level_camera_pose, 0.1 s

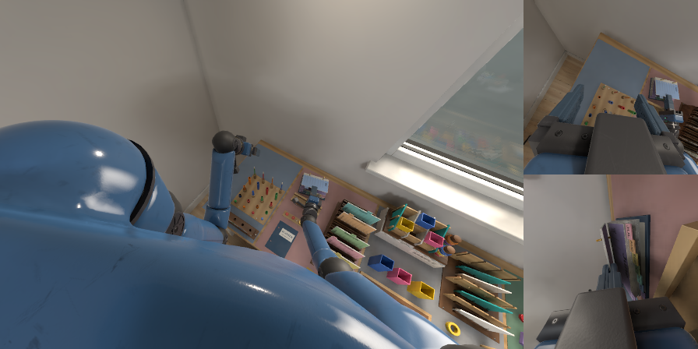R 293 875 435, 33 24 91, -8 97 -22, 2. L -65 612 494, 24 82 51, 95 -9 -31, 94. Base. Camera 1695, 0 86 52, 100 0 0
R573719359533524591492597478002 L484653373524582551595491469094 B500500500

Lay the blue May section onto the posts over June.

R573719359533524591491597477024
